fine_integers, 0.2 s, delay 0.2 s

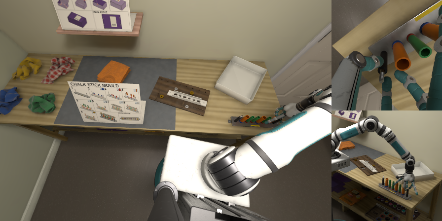R 482 -458 92, 1 -1 -100, 98 20 0, 28, tips 0 -22 147, 106 -34 135, 13 18 147, -13 18 147, -108 -35 134. Base. Head 12 64. Camera 3 196 895, 43 9 -90, 21 -98 0
48246,-45793,9244,19822,24201,-71,2840,0,-2227,14679,10624,-3423,13481,1294,1786,14669,-1309,1803,14694,-10754,-3494,13387,0,0,0,2082,11182

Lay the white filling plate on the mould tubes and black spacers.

48963,-39808,13374,16332,26613,253,5511,0,-3703,14665,11265,-3669,12958,2202,3016,14657,-2220,2998,14683,-11306,-3642,12875,0,4,0,2069,11178
